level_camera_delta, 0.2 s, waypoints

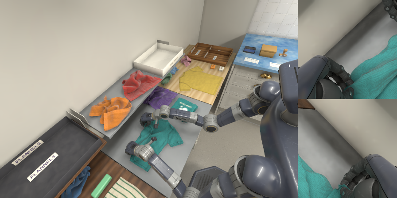R -104 924 635, -17 98 5, -94 -18 28, 0, tips 16 42 122, 21 57 125, 4 56 124, -12 52 122, -27 53 109. L -169 924 437, -10 99 8, 74 13 -66, 0, tips 16 -44 122, 21 -58 125, 4 -57 124, -12 -54 122, -28 -55 109. Base. Camera 978, -6 71 70, 100 8 0

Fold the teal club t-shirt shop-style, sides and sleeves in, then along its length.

R504472510504502512501t501512495i499490497m500496498r500500500l499502500 L492472500509498509500t501490496i499509497m500502499r500500500l500500500 B500500500
